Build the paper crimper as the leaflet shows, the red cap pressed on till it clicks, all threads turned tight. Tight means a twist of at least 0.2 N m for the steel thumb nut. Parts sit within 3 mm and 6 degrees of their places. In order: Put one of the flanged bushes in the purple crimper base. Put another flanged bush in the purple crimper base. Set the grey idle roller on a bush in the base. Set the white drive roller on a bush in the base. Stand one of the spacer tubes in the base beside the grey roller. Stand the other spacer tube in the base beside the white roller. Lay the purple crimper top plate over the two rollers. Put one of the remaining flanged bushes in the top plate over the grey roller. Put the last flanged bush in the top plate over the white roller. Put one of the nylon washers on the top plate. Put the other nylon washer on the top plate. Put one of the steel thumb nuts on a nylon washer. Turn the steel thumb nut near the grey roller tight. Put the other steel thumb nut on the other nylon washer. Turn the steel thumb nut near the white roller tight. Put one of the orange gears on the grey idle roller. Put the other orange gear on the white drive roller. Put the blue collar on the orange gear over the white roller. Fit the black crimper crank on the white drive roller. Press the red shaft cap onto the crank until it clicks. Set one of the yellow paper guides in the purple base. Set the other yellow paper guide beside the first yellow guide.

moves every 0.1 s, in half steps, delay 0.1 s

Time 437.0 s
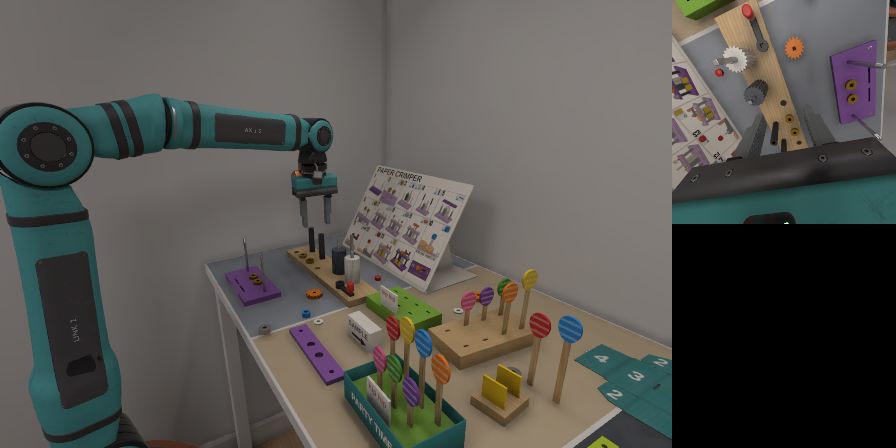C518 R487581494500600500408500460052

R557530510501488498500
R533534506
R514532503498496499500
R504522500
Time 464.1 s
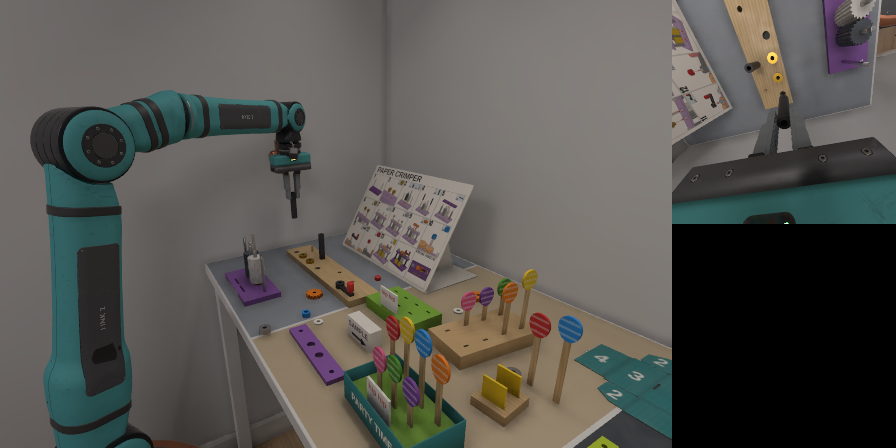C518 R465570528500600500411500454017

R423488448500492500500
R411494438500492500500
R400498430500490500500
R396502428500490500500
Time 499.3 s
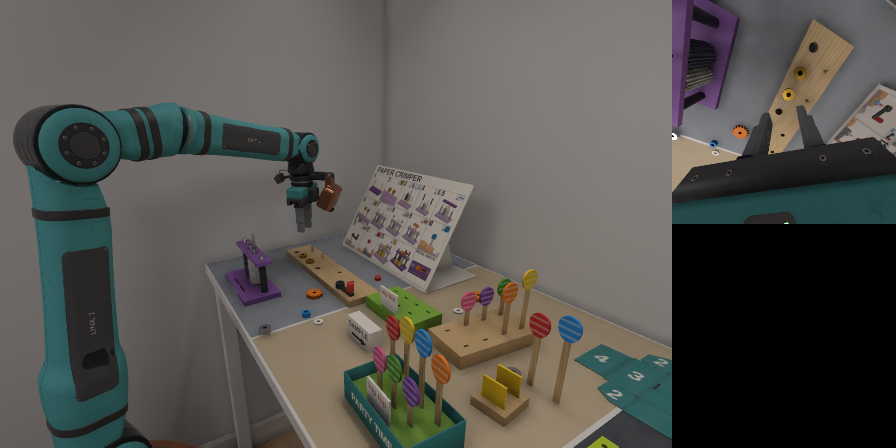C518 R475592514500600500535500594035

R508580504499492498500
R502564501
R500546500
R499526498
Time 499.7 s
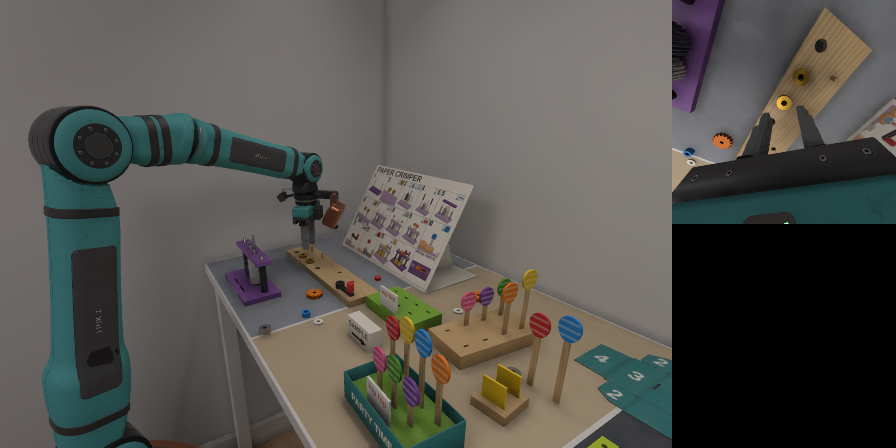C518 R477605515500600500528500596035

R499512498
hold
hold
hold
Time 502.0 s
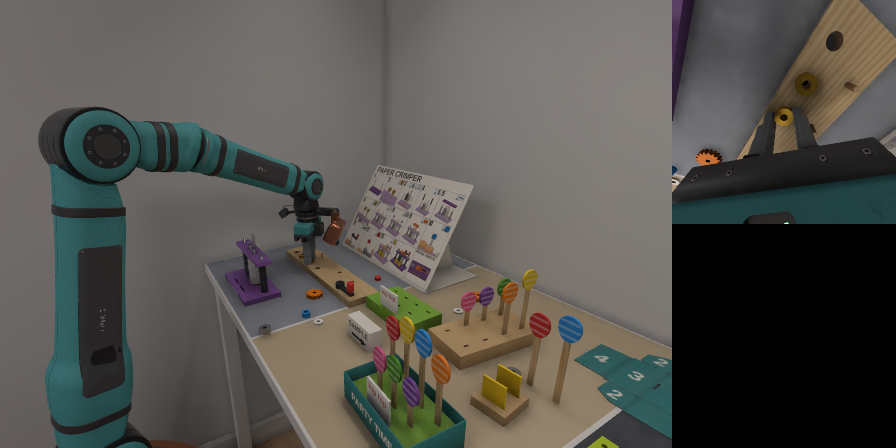C518 R477616515500600500528500596025

R497444497
R497426497
R494412495500498500500
R490406495
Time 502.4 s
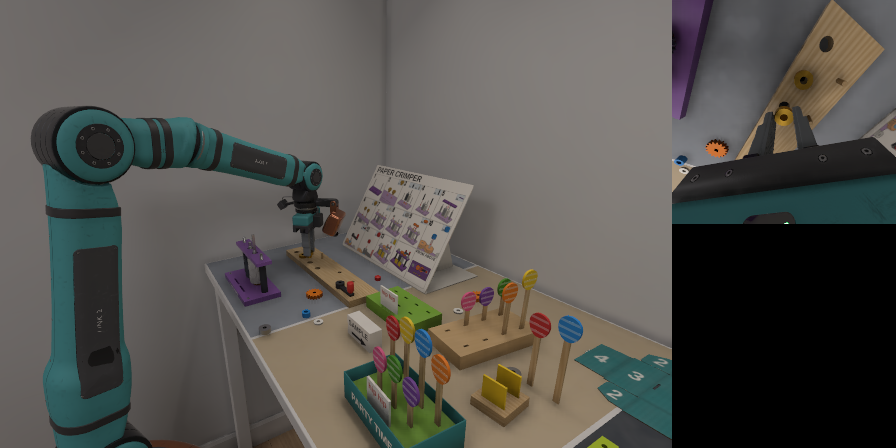C518 R477608515501600500528499596025

R485406492498496501500
R480408489500494500500
R477416486500492500500
R472426483
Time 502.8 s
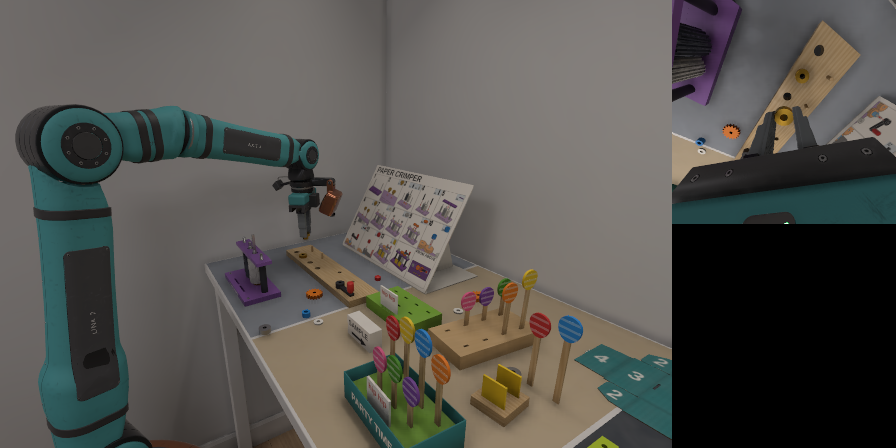C518 R474591514501600500525500597025

R468434481500494502500
R462442479500494502500
R457452475500492500500
R453462474
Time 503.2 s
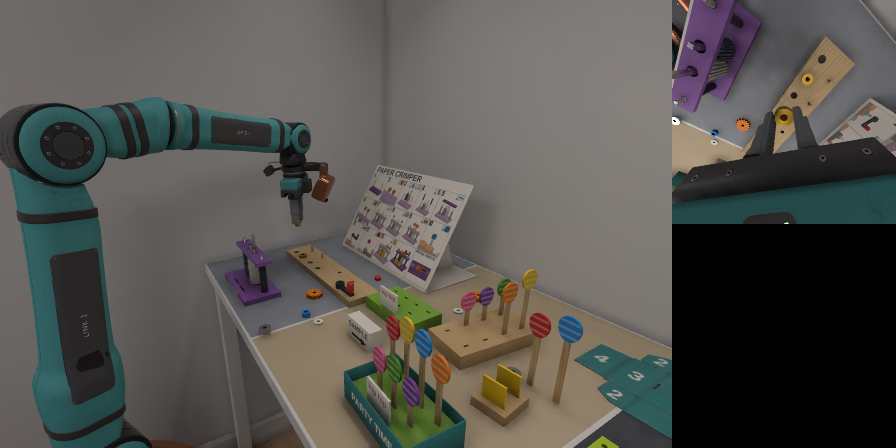C518 R469582510500600500521500598025

R448470470500494500500
R444478469500494500500
R435486462500492502500
R425492458500490500500
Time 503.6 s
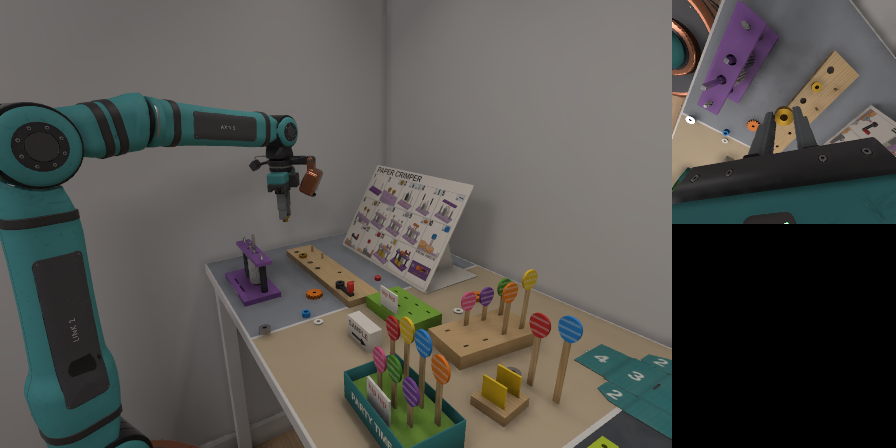C518 R460578506500600500518500598025

R412498449500490500500
R404504445500490500500
R411512449
R428518457500494502500
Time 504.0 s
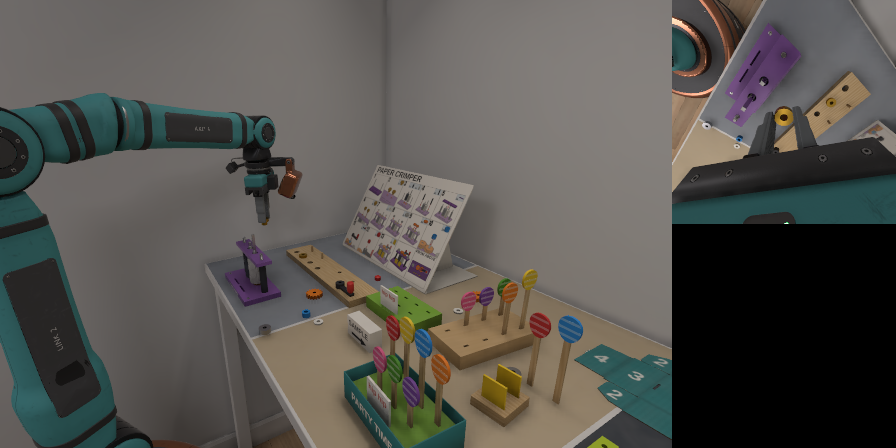C518 R445578497501600500512500599025

R452522474
R474522485
R487516493
R496510496
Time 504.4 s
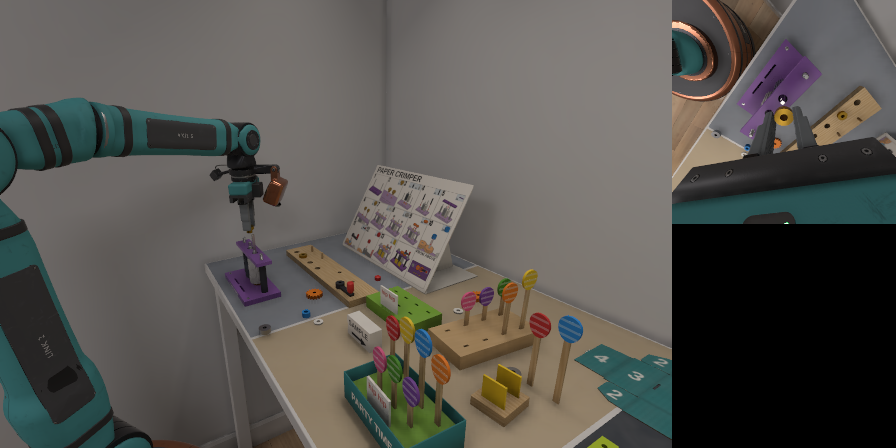C518 R439582494500600500511500599025

hold
hold
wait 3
R498510498498500498500
R498520498
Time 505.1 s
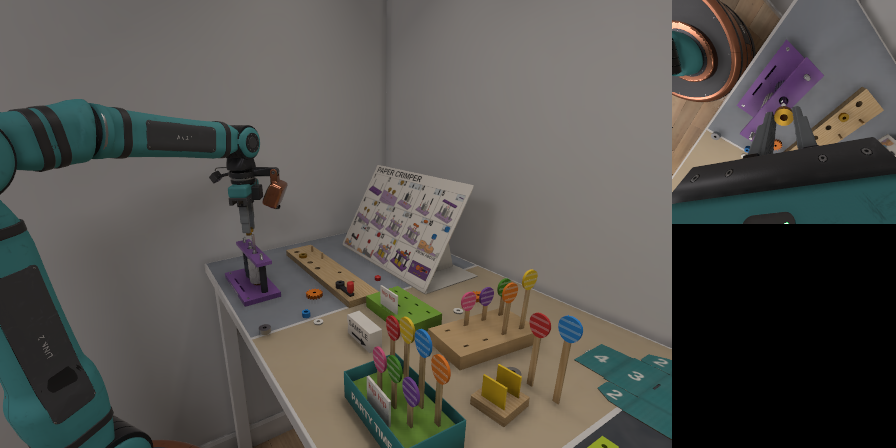C518 R439583494500600500511500599025

R498530498
R500530498
R500530498
R500528498
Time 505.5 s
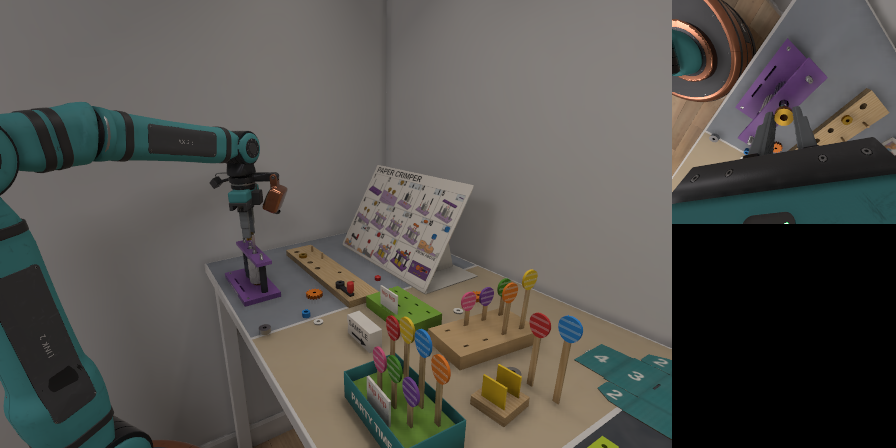C518 R439587494500600499511501599025

R498526498
R498524498
R498524498
R500522498
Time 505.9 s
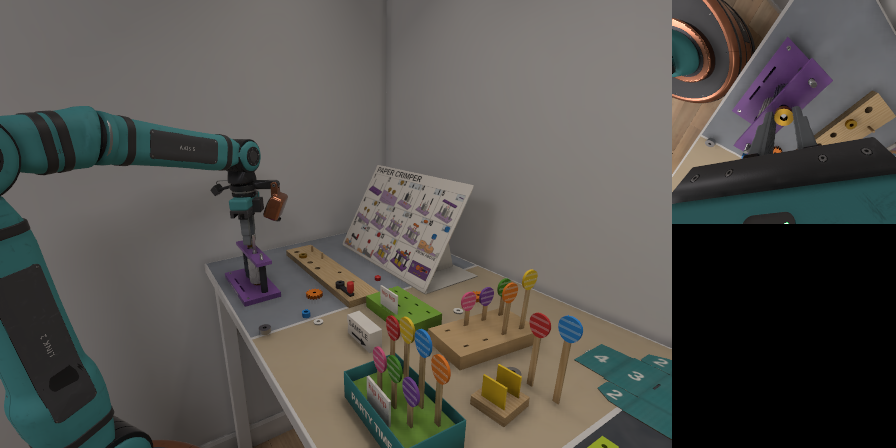C518 R439593494501600499511501599025

R500514498
hold
hold
hold
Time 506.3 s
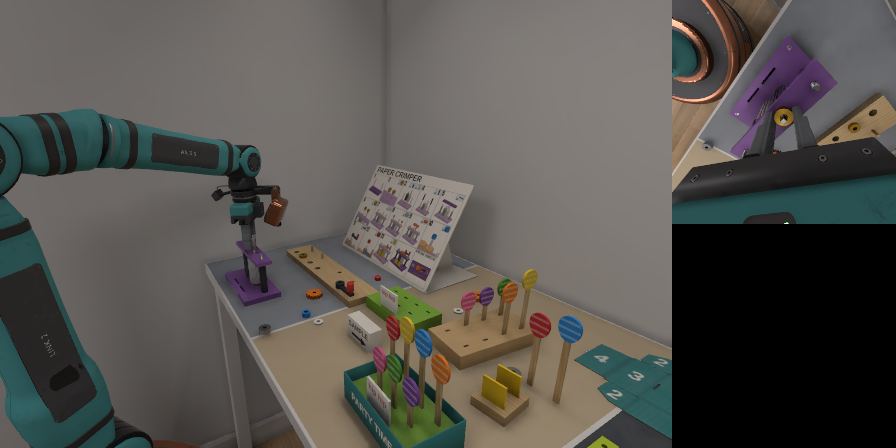C518 R439595494501600499511501599025

R500498498500500500510
R500498498500500500508
hold
hold
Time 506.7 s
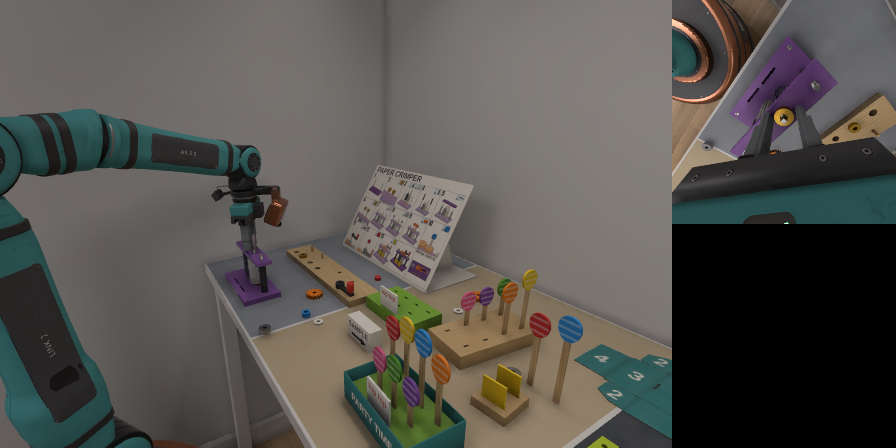C518 R439595494500600499511501599033

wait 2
R498484498
R498470498
R498452498
R502446500
R513454511
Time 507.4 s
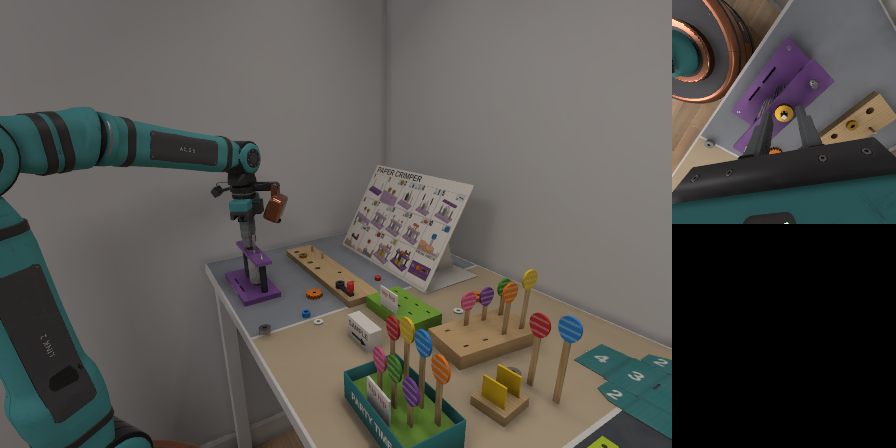C518 R439590494501600499511501599033

R527468527
R547482547500502500500
R565490563500504500503
R577496574500506500500
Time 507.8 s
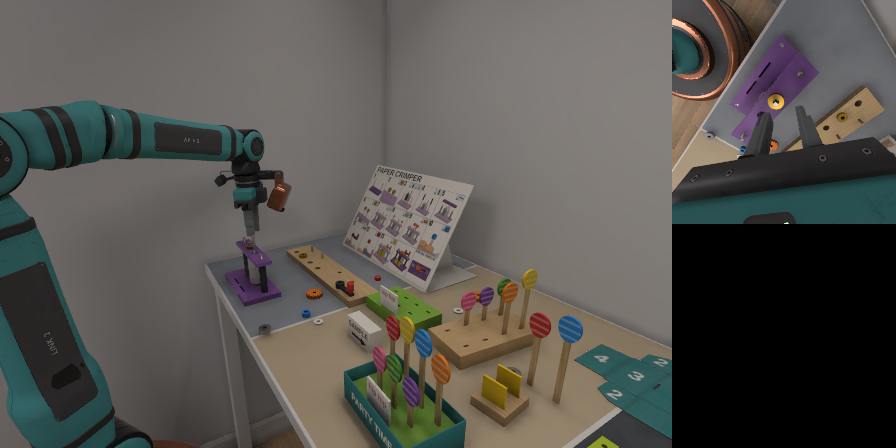C518 R442585498501600499511501599033

R580498579500506500500
R574502573502506500500
R565504564
R554510553502504500500
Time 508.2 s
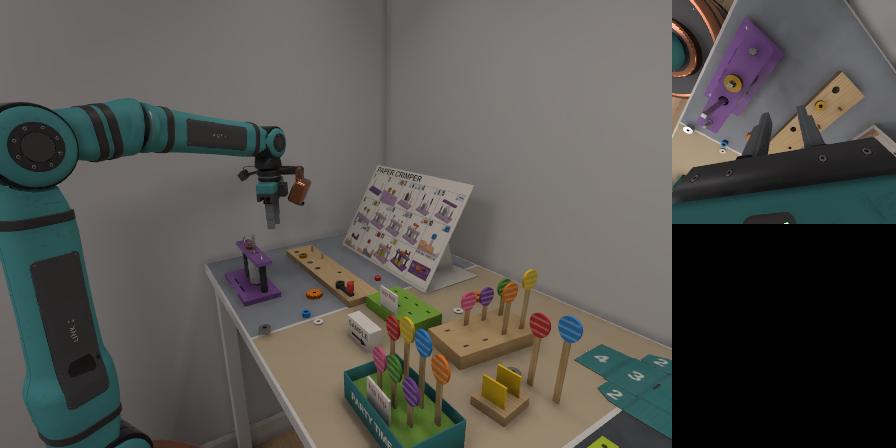C518 R455585510500600499514501599036

R547514545502504500500
R543524540500504500500
R538528536500504500500
R534536533
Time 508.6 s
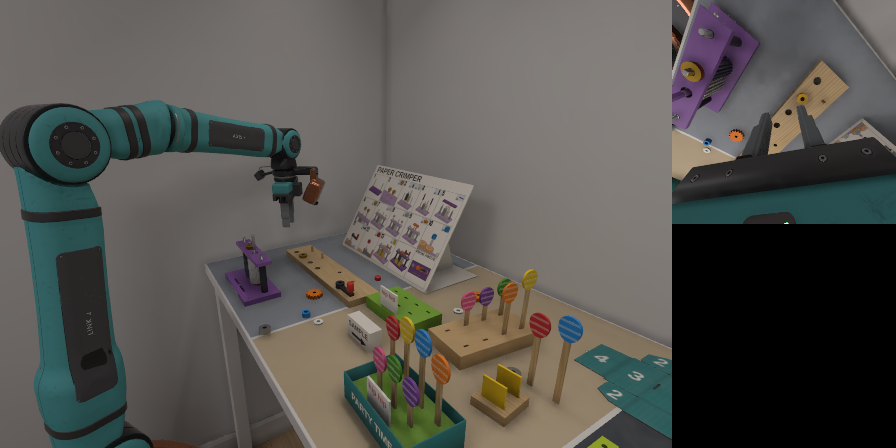C518 R464588519500600500517500599036

R529542527502504500500
R524550522
R519556517
R512564512
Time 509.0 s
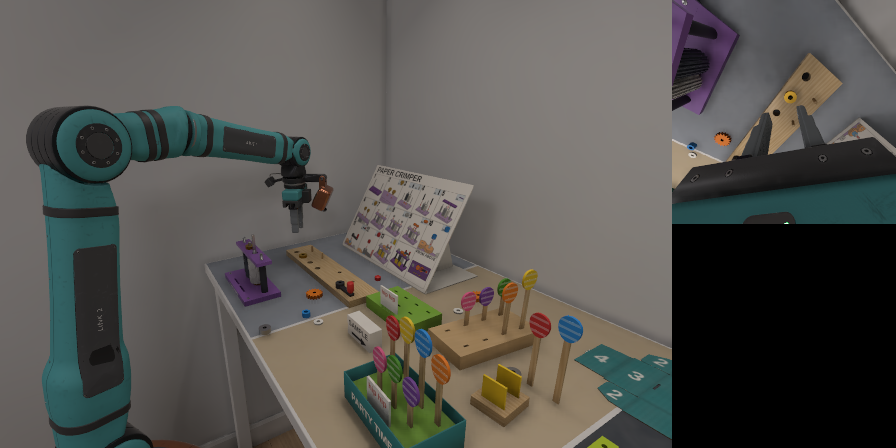C518 R469596524500600500519500598036

R508566509
R505556503
R502542502
R500526500
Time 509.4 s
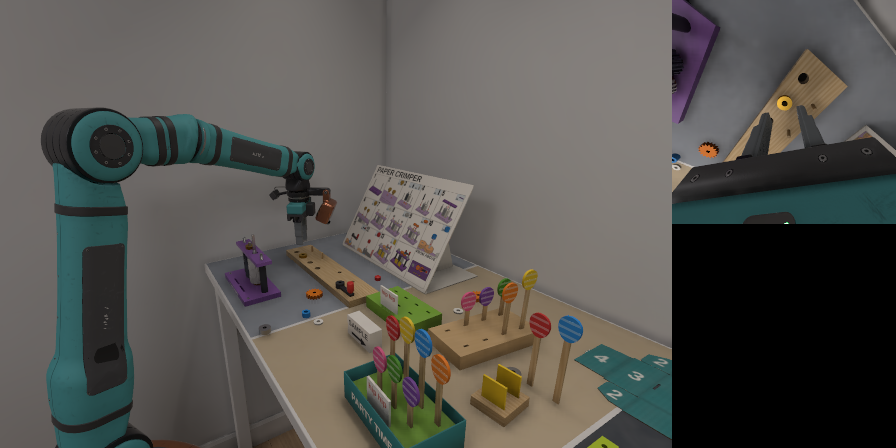C518 R471606526500600500519500598036

hold
R500502498
hold
hold
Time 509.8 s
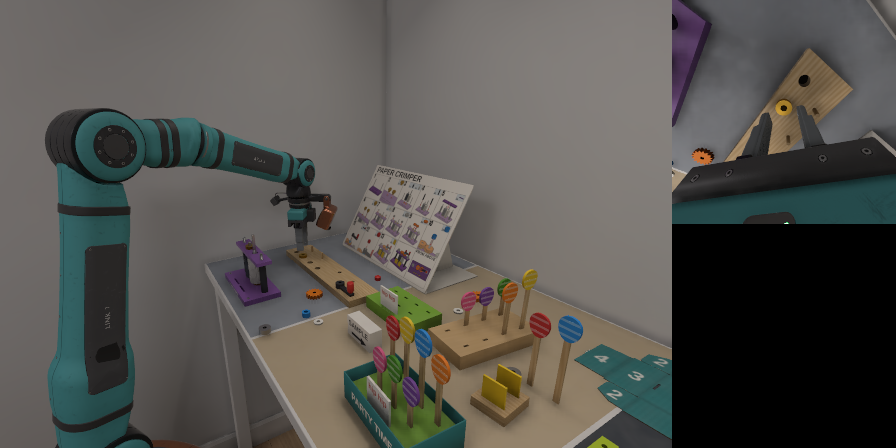C518 R471609526500600500519500598036

R500506498
R500516498
R500528498
R500534498
R500530498
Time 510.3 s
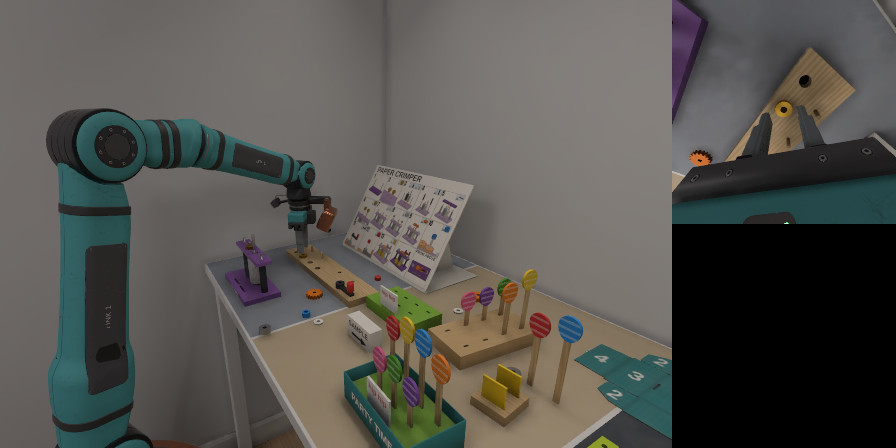C518 R471612526500600500519500598036

R500524498
hold
hold
hold
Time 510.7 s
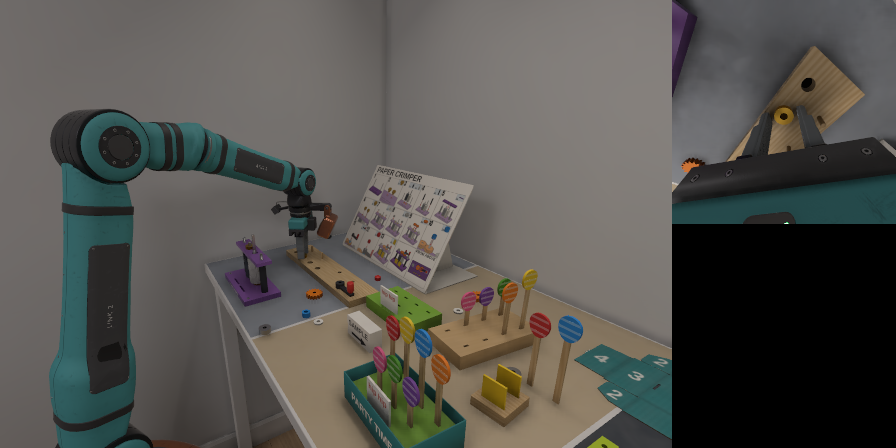C518 R471616526500600500519500598036

R498498498500502500482
hold
hold
R500498498
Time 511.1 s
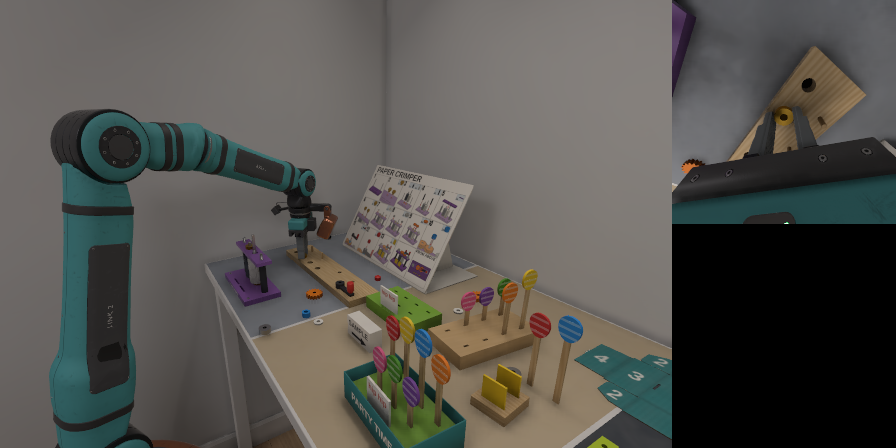C518 R471616526500600500519500598025

R500498498500500500493
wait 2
R500486498
R500472498
R500446498
R497426496
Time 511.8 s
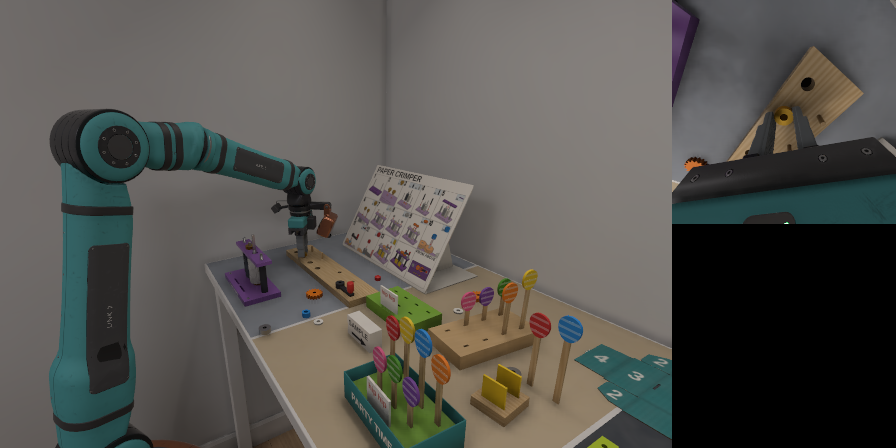C518 R471614526500600500520500598025

R497406495
R494396491
R491396487500502500500
R489400484500504500500
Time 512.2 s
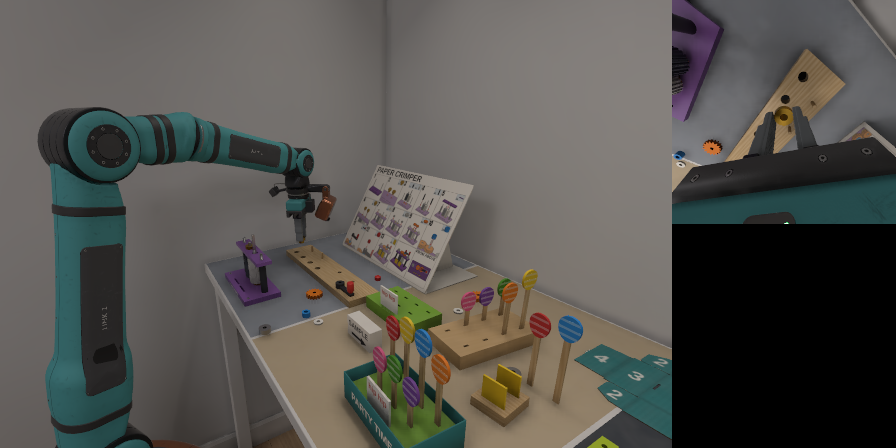C518 R470597525500600500520500598025

R486408480500506500500
R485412477500506500500
R482424473500506500500
R478430468500506500500
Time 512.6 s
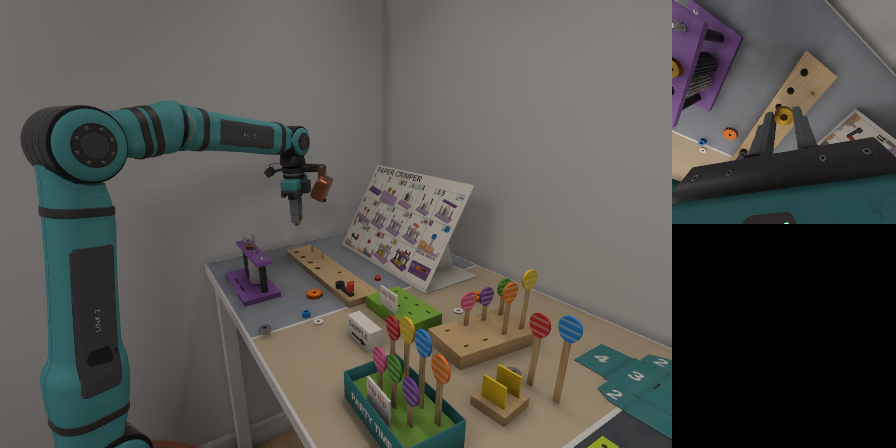C518 R468583522500600500523500597025

R475440463500506500500
R473446459500506500500
R470454456500506500500
R469462452500506500500
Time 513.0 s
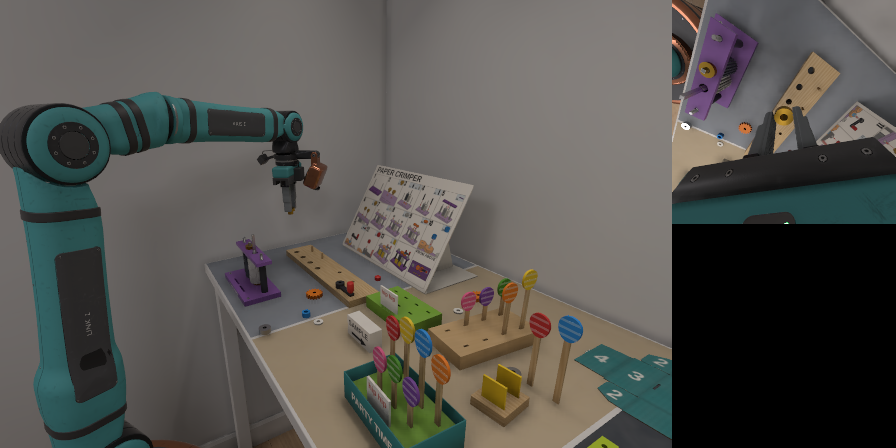C518 R464574516500600500527499596025

R465472447498506501500
R460480441498506501500
R452488431500508500500
R445494416500508500500
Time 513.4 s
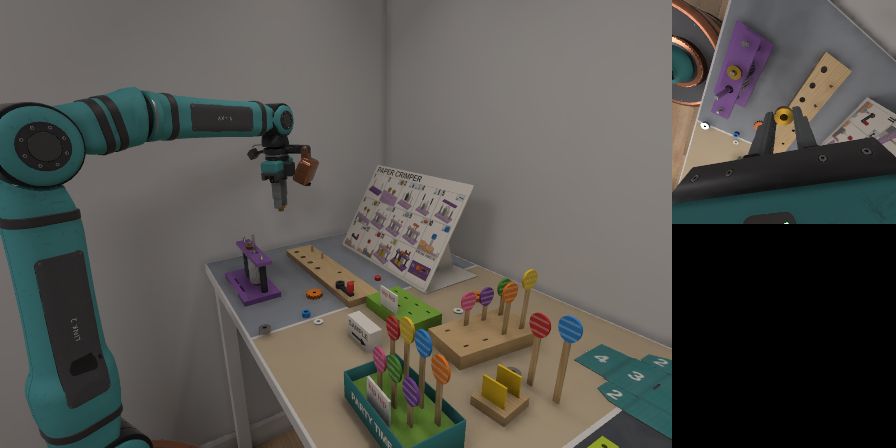C518 R458571507500600500530500595025

R436500405500508500500
R433506400500508500500
R440514411500508500500
R451520428
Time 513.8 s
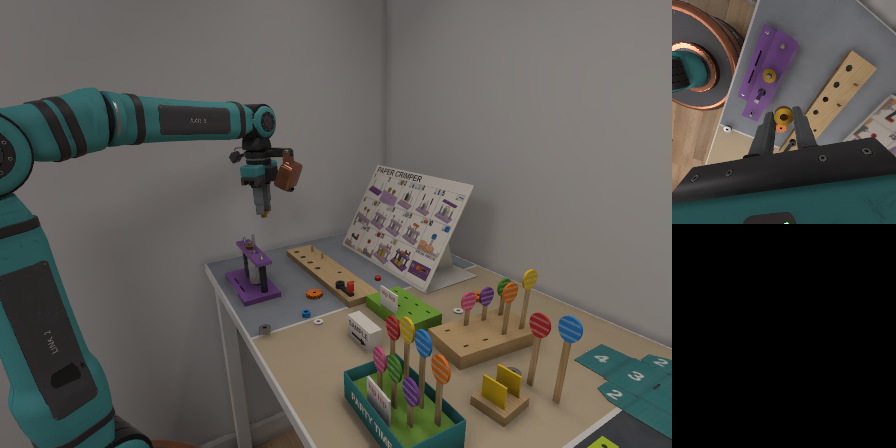C518 R448572491501600500535500594025

R468524454
R482522475
R493516488
hold
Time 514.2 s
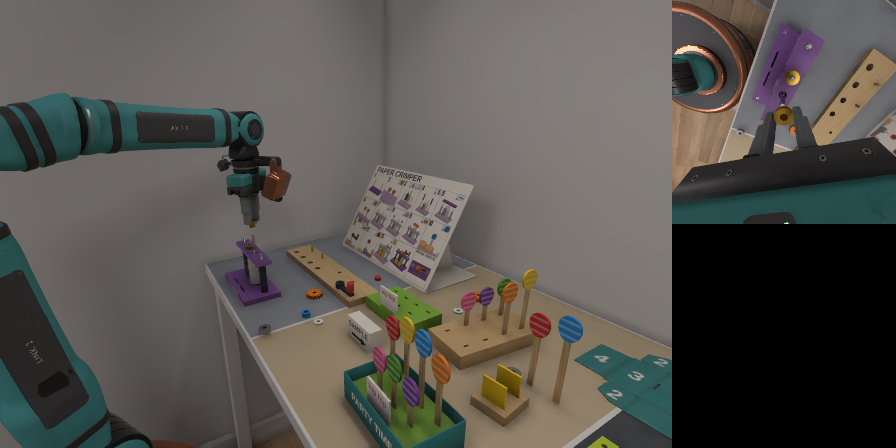C518 R444575486500600500536500593025

R499504496
hold
hold
hold
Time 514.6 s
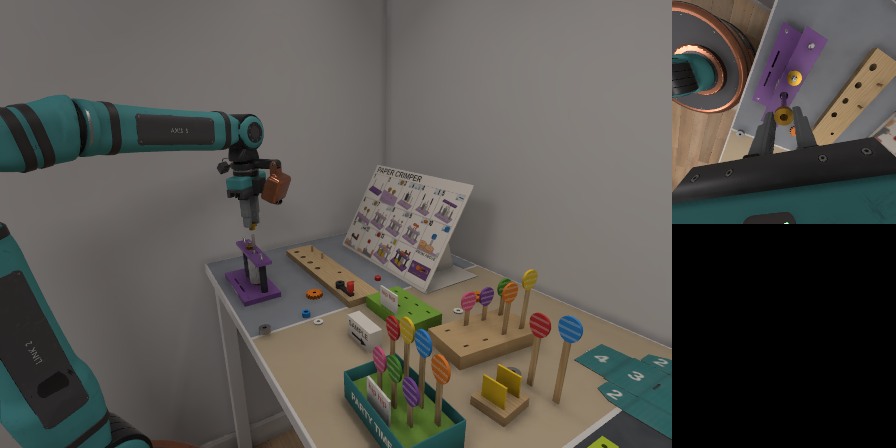C518 R444576485500600500536500593025

hold
R499506498
R499516498
R499522498
R499526498
R499530498
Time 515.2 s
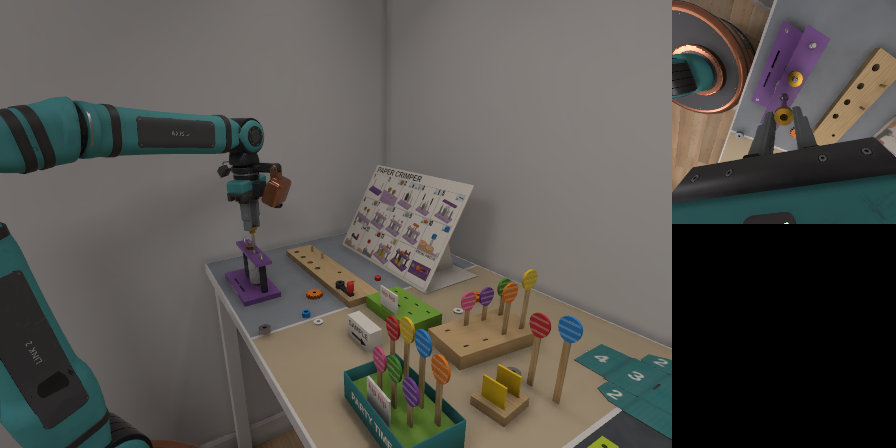C518 R444579485500600500536500593025

R499536498
R499544498
R499548498
R499542498
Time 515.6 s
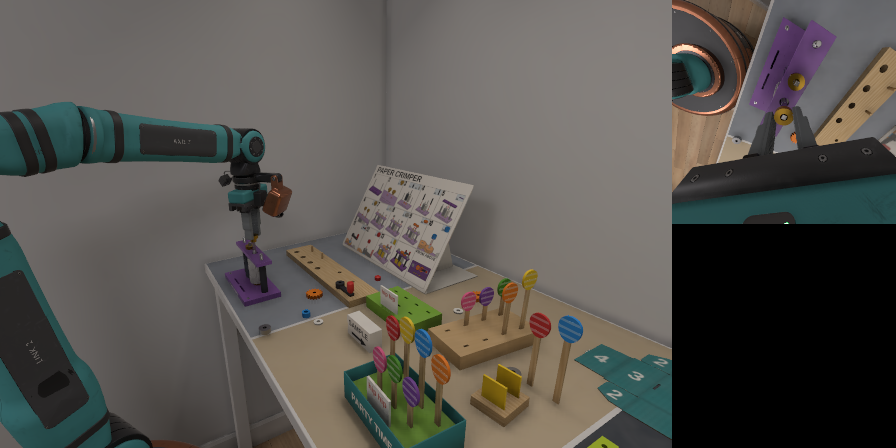C518 R444586485500600500536500593025

R499534498
R497526499
R498524501
R498522501
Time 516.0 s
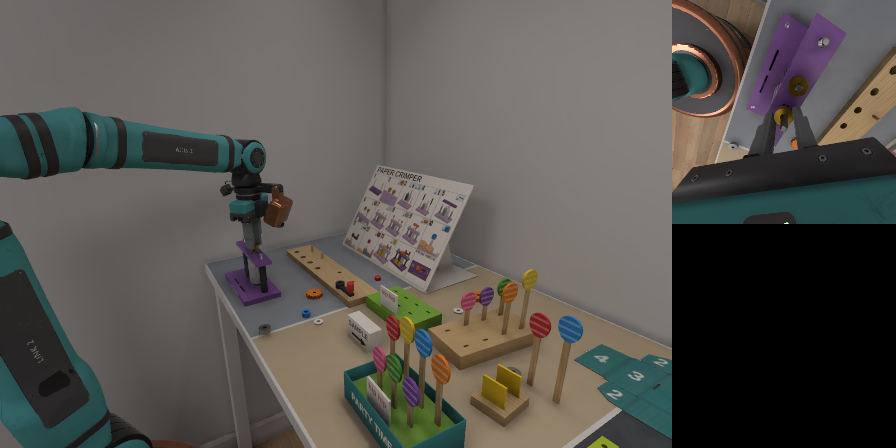C518 R444592485500600500536500593025

R499520498
R499512498
hold
hold
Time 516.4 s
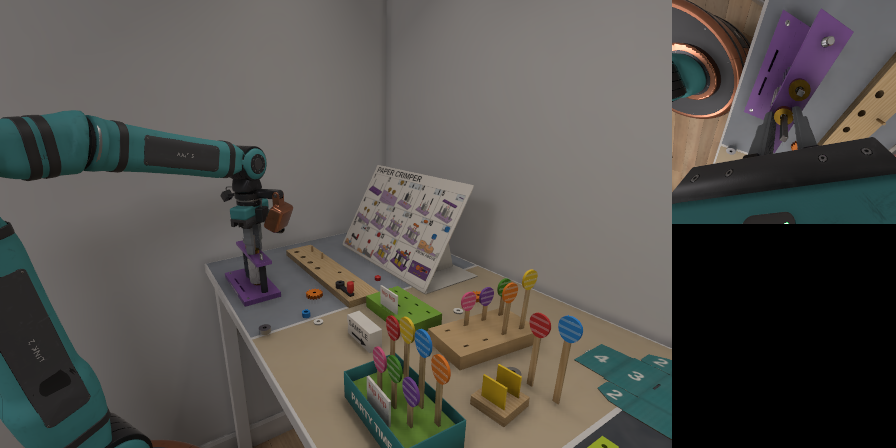C518 R444595485500600500536500593025

hold
R499498498500500500510
R499498498500500500508
hold
hold
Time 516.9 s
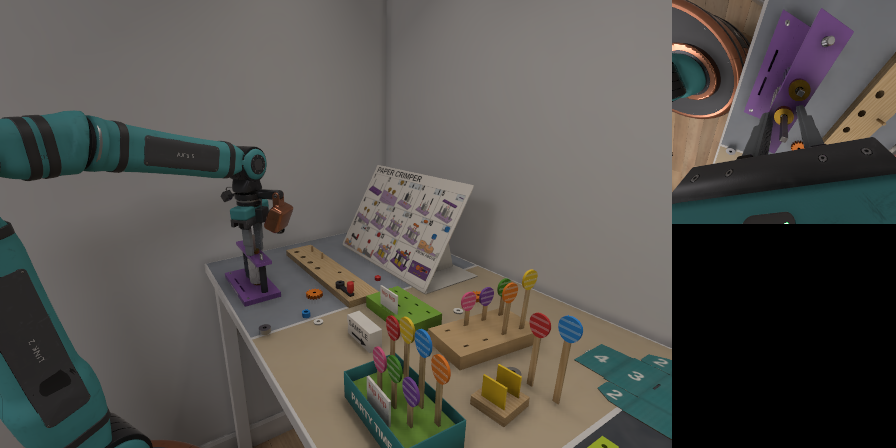C518 R444595485500600500536500593033

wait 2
R499484498
R499468498
R499442498
R497424499
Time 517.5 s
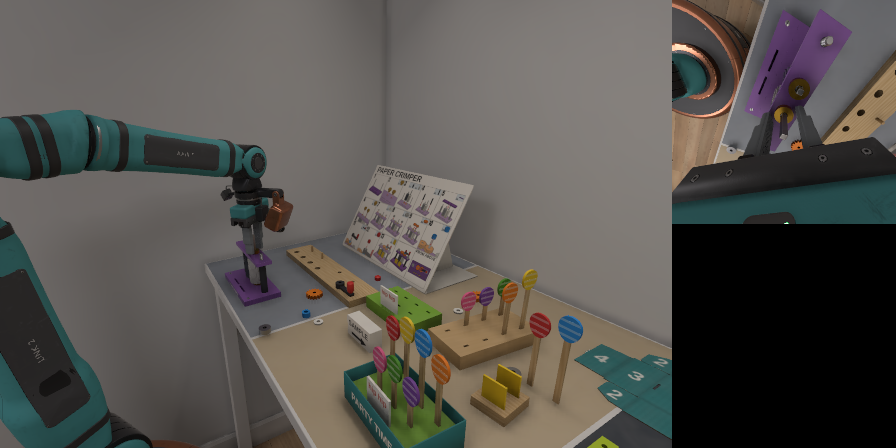C518 R444592485500600500536500593033

R499420498
R500428496
R513446484500502500500
R526464468
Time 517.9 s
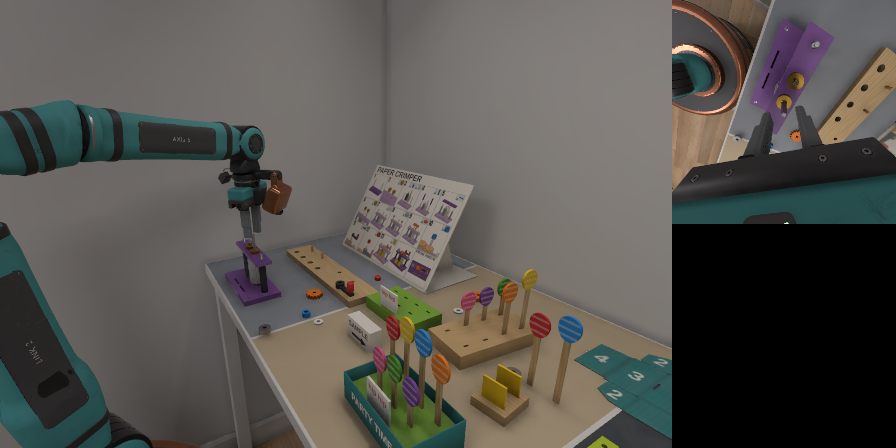C518 R444581485500600500536500593033

R547478445500504500500
R566488427500506500500
R579494413500508500500
R586496404500510500500
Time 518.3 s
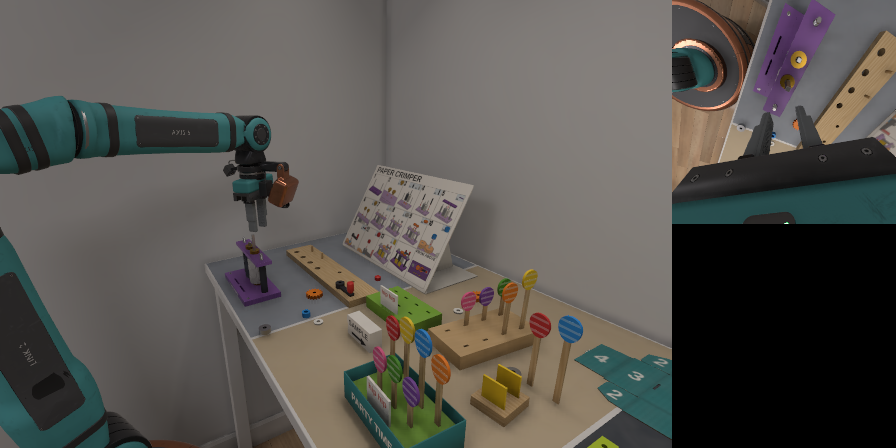C518 R450577478500600500538500593033

R586498405500510500500
R581500410499510498500
R571506419499508498500
R563510428499508498500
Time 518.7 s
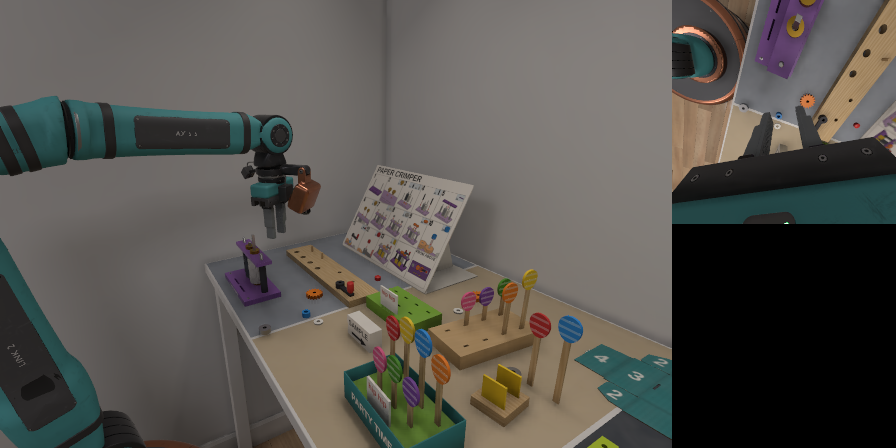C518 R466577462500600501543499590033

R558518436497508499500
R554524442
R549534446499506498500
R544540450499506498500
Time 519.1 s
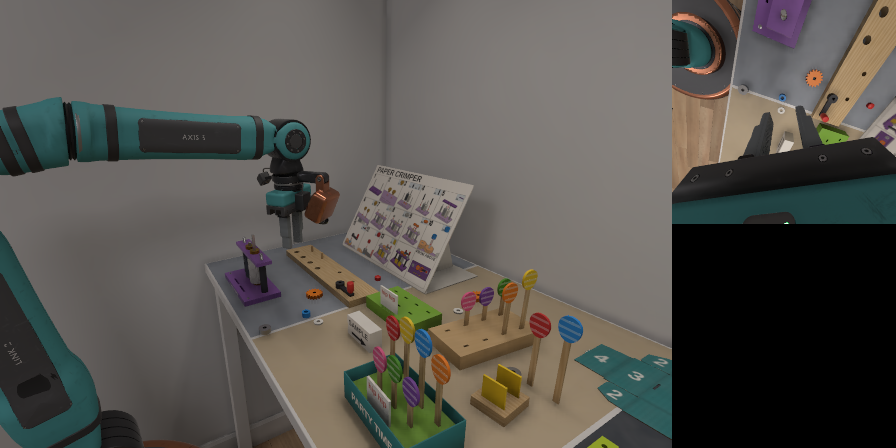C518 R476580451500600500547500588033

R539550454499506498500
R535556460499506498500
R529566466500506500500
R524574470500506500500
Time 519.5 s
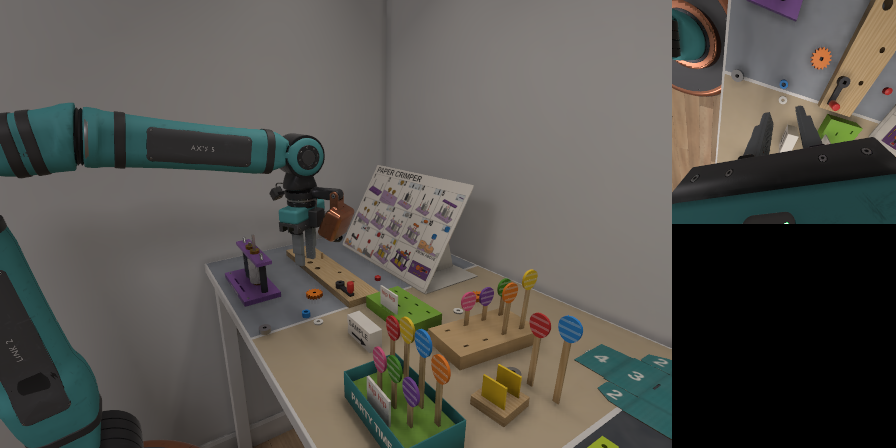C518 R482589444500600500550500587033

R519580477
R515584482499504498500
R509586488
R504584491
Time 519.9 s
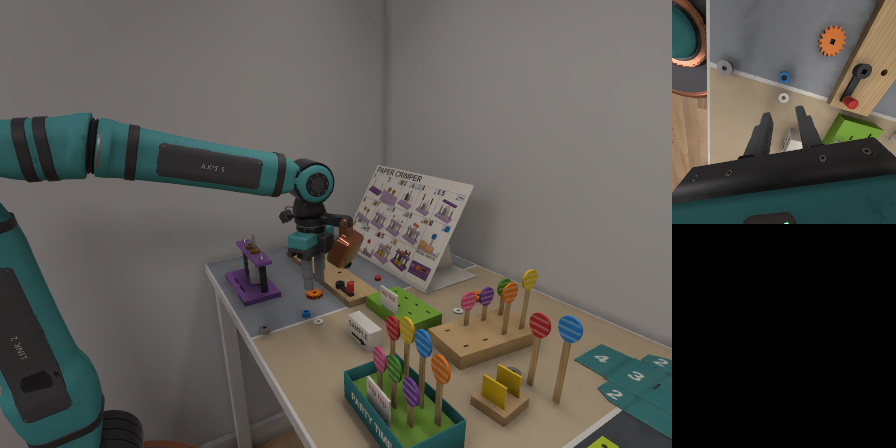C518 R485600441500600500552500586033

R501570495
R501550497
R499528498
hold
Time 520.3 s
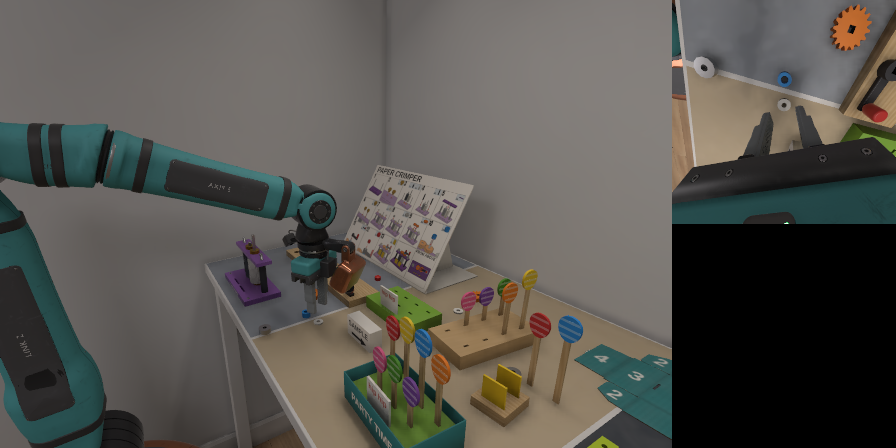C518 R486613440500600500552500585033

hold
hold
hold
R500506500
R500514500
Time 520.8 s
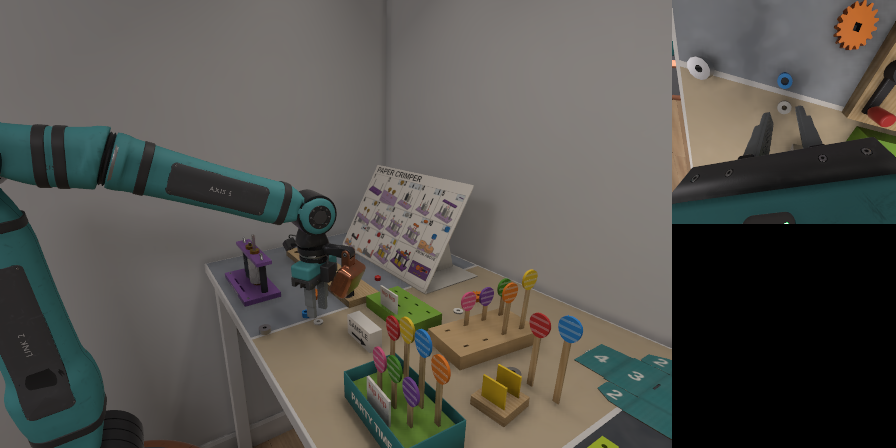C518 R486615440500600500552500585033

R500524500
R499530498
R499528498
R497522499
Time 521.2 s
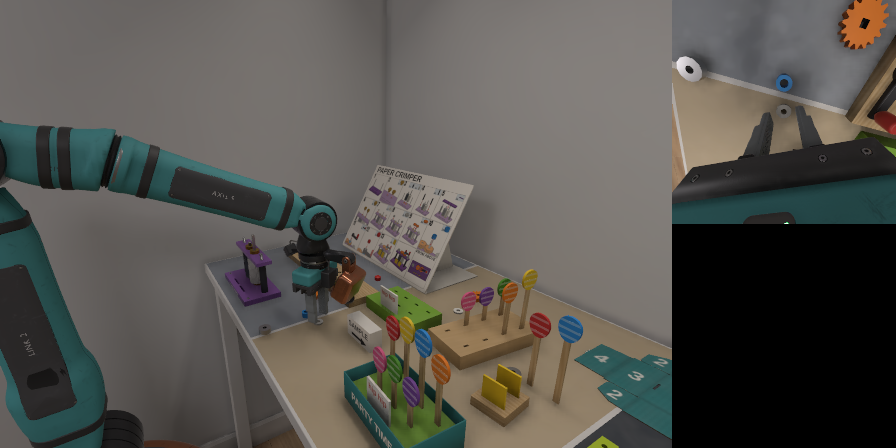C518 R486619440500600500552500585033

R497512499
hold
hold
R500498500500500500481
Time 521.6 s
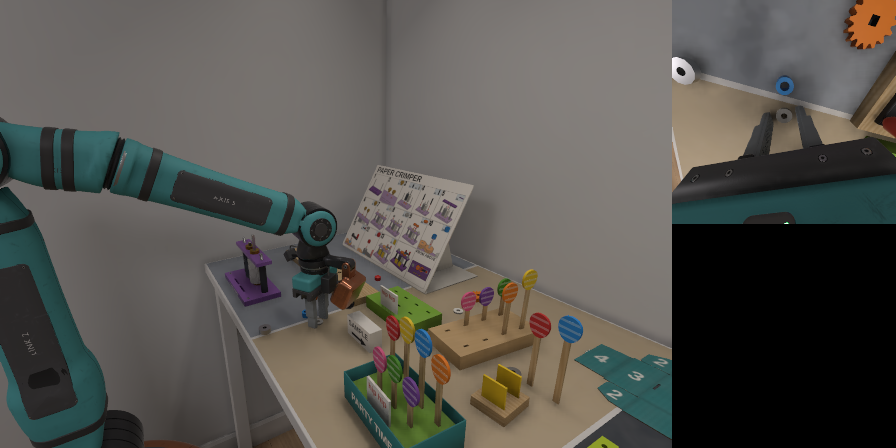C518 R486621440500600500552500585033

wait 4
R497498499500500500493
hold
hold
hold
R499486498
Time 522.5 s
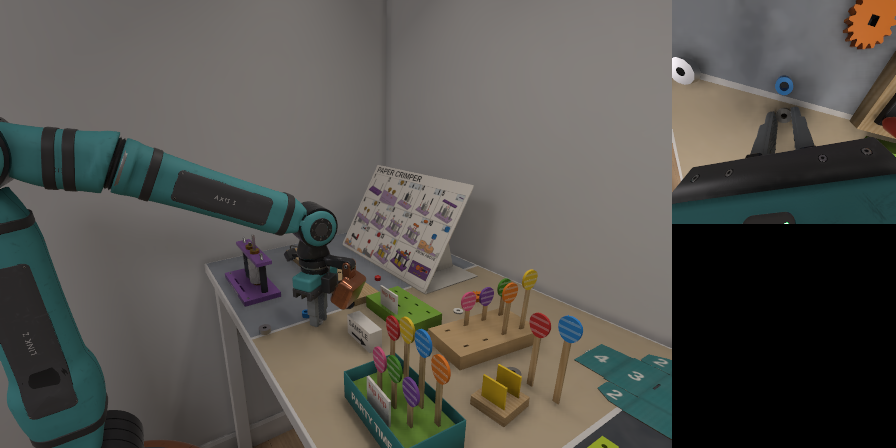C518 R486621440500600500552500585021

R499470498
R497444499
R495426503
R491410508500498500500
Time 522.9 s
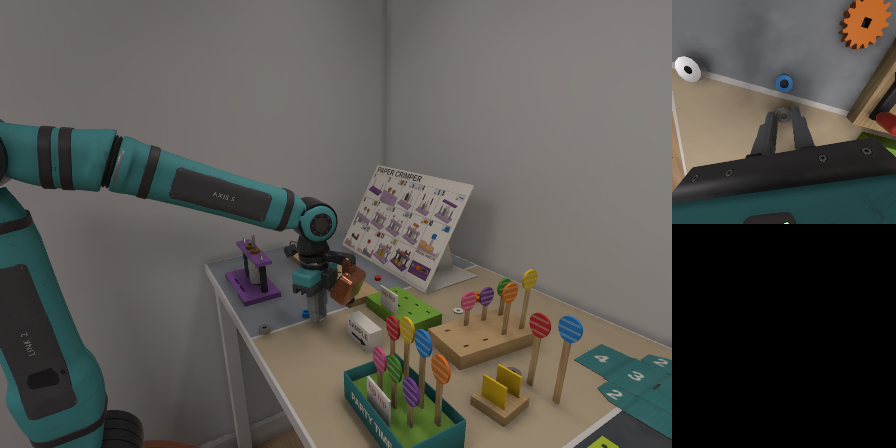C518 R486616440500600500552500585021

R488404512500494500500
R484406517500492500500
R482410520500488500500
R477416525500486500500
